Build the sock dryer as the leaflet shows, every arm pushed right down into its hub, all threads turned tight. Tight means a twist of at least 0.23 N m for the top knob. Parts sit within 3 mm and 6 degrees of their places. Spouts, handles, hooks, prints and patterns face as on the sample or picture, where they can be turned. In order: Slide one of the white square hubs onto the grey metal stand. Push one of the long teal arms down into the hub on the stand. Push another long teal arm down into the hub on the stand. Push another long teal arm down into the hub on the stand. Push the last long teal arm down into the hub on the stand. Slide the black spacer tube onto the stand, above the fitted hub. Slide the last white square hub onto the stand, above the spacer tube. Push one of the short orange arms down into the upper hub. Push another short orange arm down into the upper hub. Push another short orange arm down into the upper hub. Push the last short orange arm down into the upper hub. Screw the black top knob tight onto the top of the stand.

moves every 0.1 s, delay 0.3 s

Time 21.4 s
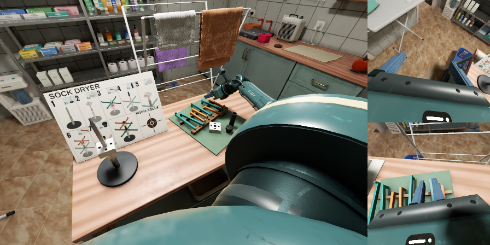C544 R529617429442564551566501575019e575576328 L356557217438564546559500580110e424516125 E457544

R494512505
R497507503
hold
hold
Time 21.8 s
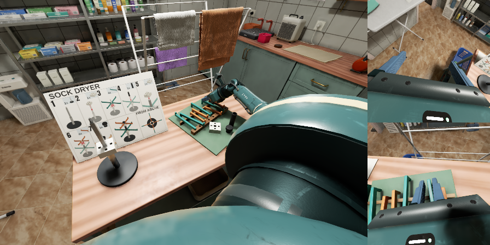C544 R526624432444565551567500574019e568578330 L356557217438564546559500580110e424516125 E457544

R500500500500500500481
hold
hold
hold
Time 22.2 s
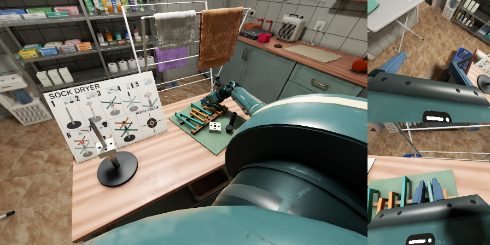C544 R525626433444565552567500574019e566579331 L356557217438564546559500580110e424516125 E457544

hold
hold
R500488500
R499474499
R495465493500501500500e520491493
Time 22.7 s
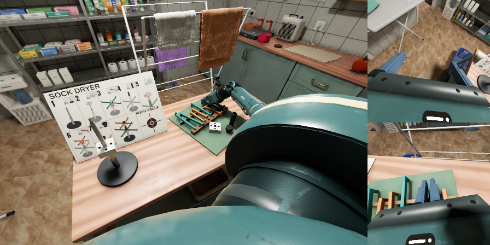C544 R525626433444565552567500574008e566579331 L356557217438564546559500580110e424516125 E457544

R489462484500503500500e527490489
R484462475500503500500e531486487
R478465468500503501500e530484487
R474468464500503501500e524485489
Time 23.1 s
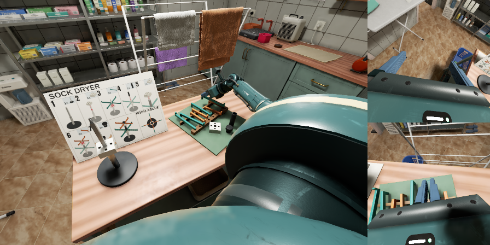C544 R524614431445565553569500573008e571576330 L356557217438564546559500580110e424516125 E457544

R472470463500503501500e518488491
R472473463500503501500e511493493
R472475461500503500500e506498495
R471477461499503500500
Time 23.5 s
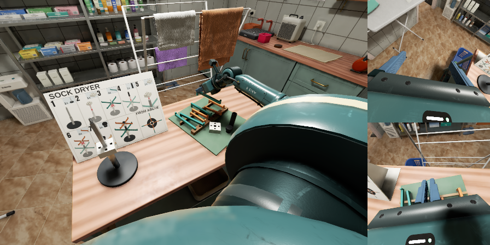C544 R514599416448564556572499569008e584570324 L356557217438564546559500580110e424516125 E457544

R471479461499503501500
R470480461500503501500
R469482459500503500500
R469483459500503500500
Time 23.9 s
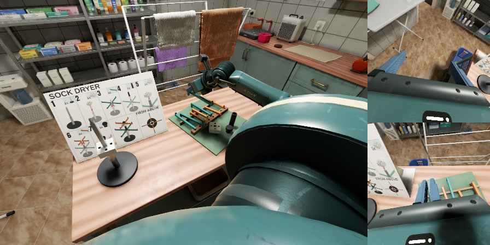C544 R502588399451565558576499565008e587568322 L356557217438564546559500580110e424516125 E457544

R469484459499503500500
R468487459499503500500
R468489459500503500500
R467490459500503500500
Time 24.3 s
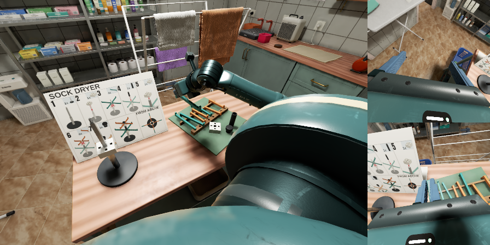C544 R489580381453564561579499561008e584569325 L356557217438564546559500580110e424516125 E457544

R467491459499503500500
R466492459499503500500e446508517
R466494459500503500500e448494519
R466496460500503500500e445489517
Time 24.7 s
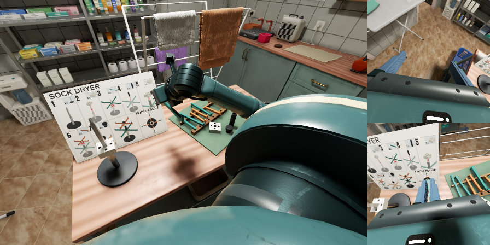C544 R475576363457564563582499557008e567575332 L356557217438564546559500580110e424516125 E457544

R466498460500503500500e442487513
R468500464500503500500e446484509
R469502466500502500500e452467511
R469506467499503500500e453451512
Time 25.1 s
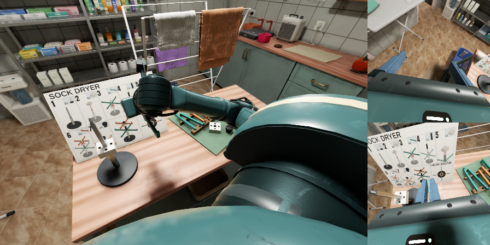C544 R460573345460564565585500553008e543575340 L356557217438564546559500580110e424516125 E457544

R467509467499504500500e449449505
R465515467499504500500e445458493
R464522471499505500500e449472486
R469525481500505500500e460484484
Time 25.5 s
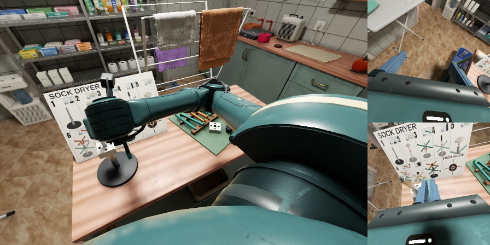C544 R446575330463564567587500548008e520562345 L356557217438564546559500580110e424516125 E457544

R479525494500504500500e477487490
R489519502e491491496
R496509502e497494499
R500502500e500499500
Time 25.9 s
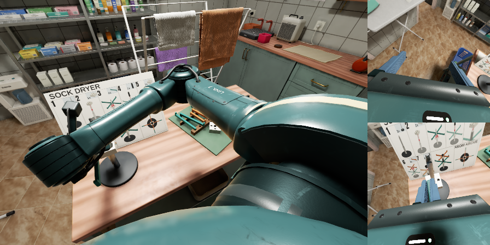C544 R432584320468564570591499542008e498549340 L356558217438564546559500580110e424516125 E457544

Re501502500
hold
hold
R504502502500501500500e502496502
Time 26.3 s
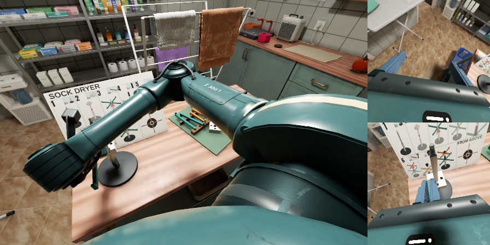C544 R430588320469564570591499541008e496546339 L356557217438564546559500580110e424516125 E457544

R507503504e505494504
R509503506e507492505
R509503505500501500500e507494505
R507503504e504492503
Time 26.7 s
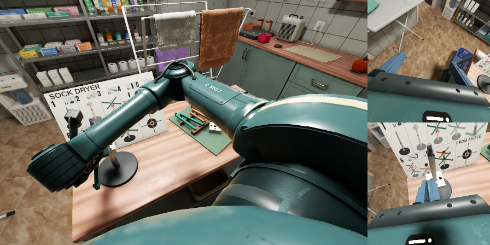C544 R431589321469564570591500540008e496545339 L356558217438564546559500580110e424516125 E457544

R504504502e501493501
R502507501e500497500
R500509500e499498500
R500510500500496500500e501494501
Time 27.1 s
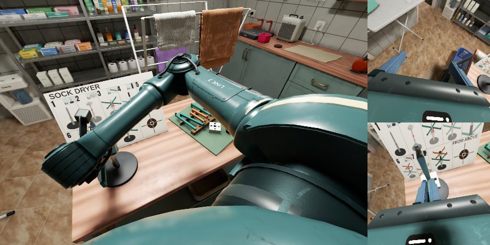C544 R434590323470564571592500540008e498542340 L356557217438564546559500580110e424516125 E457544

R500510501499493499500e505492503
R500509501499495499500
R500509501
hold
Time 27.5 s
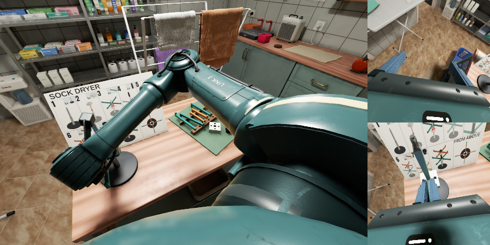C544 R434592323467563570590500543008e498540341 L356557217438564546559500580110e423516125 E457544

hold
R500514501497501498500e499504499
R500520501e497504498
R501524500498501498500e494502497
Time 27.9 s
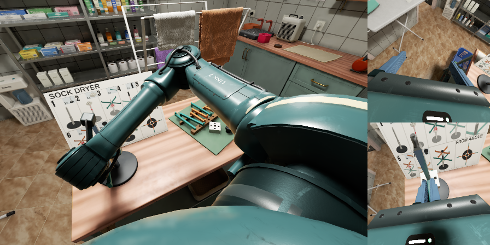C544 R434592323465562570589500545008e499538341 L356557217438564546559500580110e423516125 E457544

R501526501e496503498
R500524501e500505500
hold
R501523501
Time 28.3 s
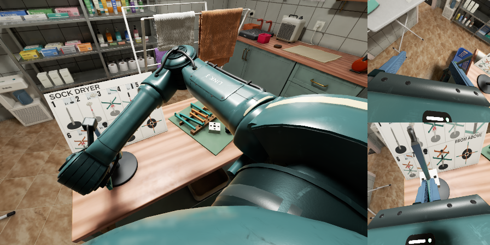C544 R434594323465560572590500543008e496537341 L356557218438564546559500580110e423516126 E457544

hold
hold
R500524501
R500525501
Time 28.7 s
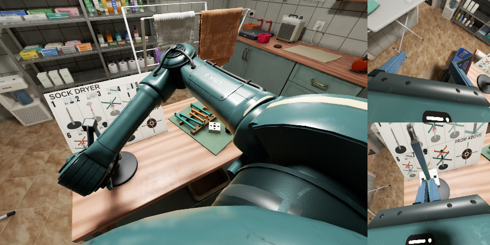C544 R434594323465560572590500543008e495537340 L356557217438564546559500580110e423516126 E457544

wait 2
R500522502493500496500
R500519503
R499516503493500496500
R499511503493501497500
hold
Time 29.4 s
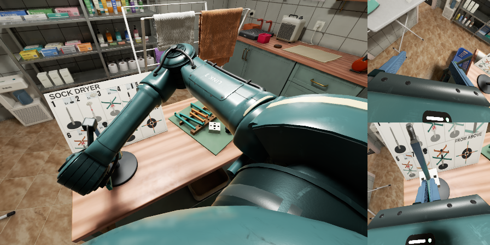C544 R434595323466561571590500543008e496537340 L356557217438564546559500580110e423516126 E457544

hold
hold
R499512502
R499514503498499498500
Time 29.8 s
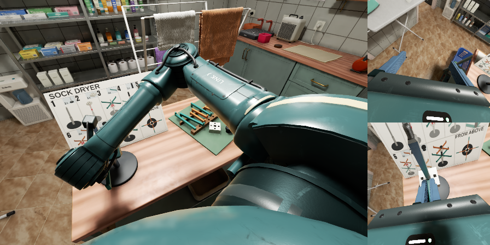C544 R434595323468565569591501542008e497537341 L356557217438564546559500580110e423516125 E457544

R499515503
hold
hold
R499516503
R499518503496500498500
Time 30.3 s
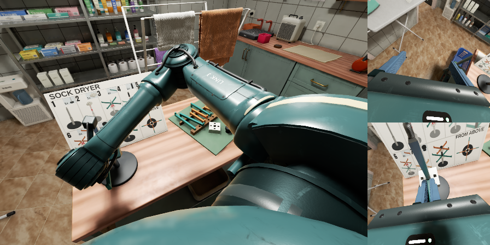C544 R433596323467565569591500543008e497537341 L356557217438564546559500580110e423516126 E457544

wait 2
R500509502498500499500
R500502501499500499500
R500498501
R500496501500500500500
R500496500
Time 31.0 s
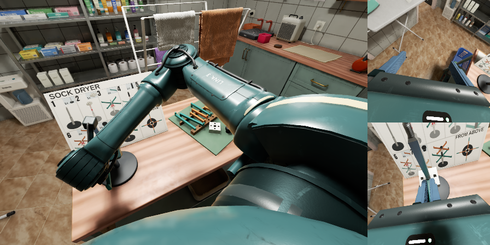C544 R434596323467564569591501542008e497537340 L356557217438564546559500580110e424516125 E457544

hold
hold
R500505500
R500509500
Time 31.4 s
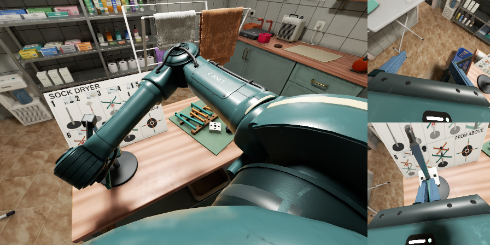C544 R434594323468565569591500542008e498536340 L356557217438564546559500580110e424516125 E457544

R500505500
R500501500499499499511
hold
R500501500500500500500
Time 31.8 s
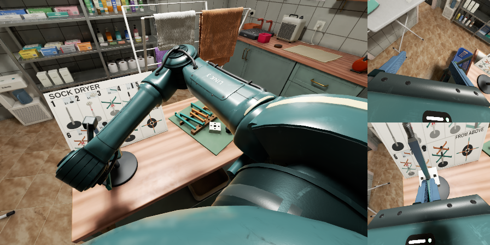C544 R434596323467564569591501542008e497537340 L356557217438564546559500580110e424516125 E457544

hold
R500500500
hold
hold
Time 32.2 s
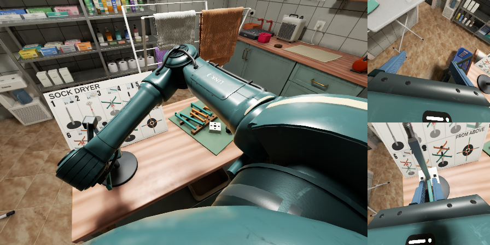C544 R434596323467565569590500543019e498537340 L356557217438564546559500580110e424516125 E457544

R504489492e495482496
R511479488e497472497
R522482503499498499500e520478509
R532492524499496499500e545487521
R537500536499495500500e558492522
R536503539499495500500e564497518
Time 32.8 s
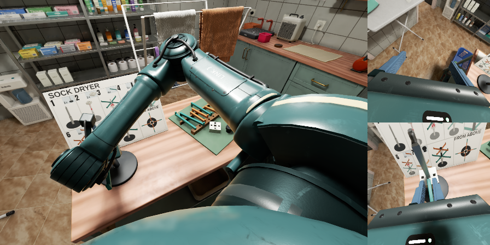C544 R436591320467565569590500543019e497530339 L356557217438564546559500580110e424516125 E457544

R535505539499496499500e571505515
R534506539500496499500e569507507
R534507540500496500500e570504500
R534507540500497500500
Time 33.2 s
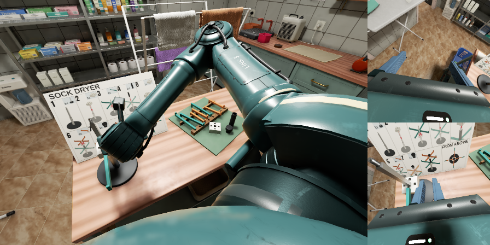C544 R451590333463566566587501549019e520527348 L356557217438564546560500580110e424516125 E457544

R533507539500497500500
R533508540500497500500e563517482
R533508541500497500500e557518478
R534509541500497500500
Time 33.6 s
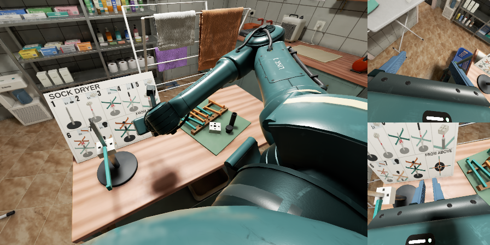C544 R466592351459566563584500554019e551530348 L356557217438564546560500580110e424516125 E457544

R533509540500497500500
R532510539500497500500
R532510540500497500500
R532510541500497500500
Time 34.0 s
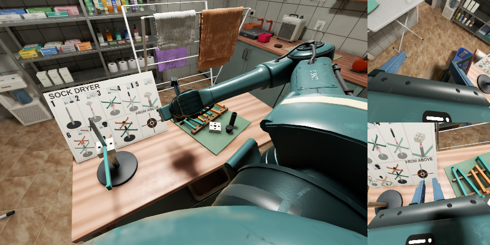C544 R480596369456566561581500558019e576536339 L356557217438564546560500580110e424516125 E457544

R531511541501497500500
R531512541501497500500
R531513541501497500500
R528514540501498501500
